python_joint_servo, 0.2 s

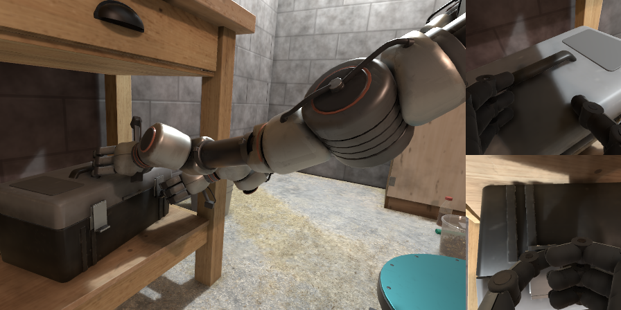R joints 47 -2 -84 23 -36 -23 24, 802 -47 106, 87 10 -49, -11 99 0, 0, tips 0 5 141, 23 11 109, 0 11 108, -23 11 109. L joints 46 2 -51 38 12 -8 102, 861 78 201, 84 -38 -39, -49 -84 -23, 64, tips 0 41 145, 23 -41 147, 0 -41 147, -23 -42 147. Torso joints 350. Base. Camera 385 602 389, 30 -93 -21, -94 -32 6
right.servo_j([0.815, -0.043, -1.470, 0.408, -0.628, -0.398, 0.411])
right.gripper.move(0.000)
right.move_thumb(0.000, 0.005, 0.141)
right.move_index(0.023, 0.011, 0.109)
right.move_middle(0.000, 0.011, 0.108)
right.move_ring(-0.023, 0.011, 0.109)
left.servo_j([0.801, 0.033, -0.888, 0.667, 0.202, -0.135, 1.784])
left.gripper.move(0.064)
left.move_thumb(0.000, 0.041, 0.145)
left.move_index(0.023, -0.041, 0.147)
left.move_middle(0.000, -0.041, 0.147)
left.move_ring(-0.023, -0.042, 0.147)
torso.move(0.350)
base.move(0.000, 0.000, 0.000)

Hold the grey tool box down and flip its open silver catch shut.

right.servo_j([0.850, -0.144, -1.590, 0.150, -0.756, -0.275, 0.685])
right.move_thumb(0.000, -0.007, 0.149)
right.move_index(0.023, 0.012, 0.109)
right.move_middle(0.000, 0.012, 0.109)
right.move_ring(-0.023, 0.012, 0.109)
left.servo_j([0.814, 0.016, -0.937, 0.592, 0.255, -0.112, 1.772])
left.gripper.move(0.080)
left.move_thumb(0.000, 0.057, 0.144)
left.move_ring(-0.023, -0.028, 0.145)
torso.move(0.348)
